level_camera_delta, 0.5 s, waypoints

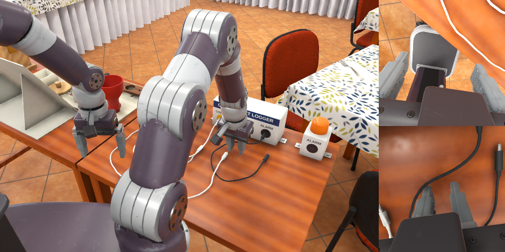R 136 640 754, 13 97 21, 86 0 -52, 26. L -243 550 641, 0 100 0, 100 0 -4, 94. Base. Camera 674, -1 59 81, 100 2 0

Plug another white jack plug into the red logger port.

R457485479499496500500 L500500500500500500500
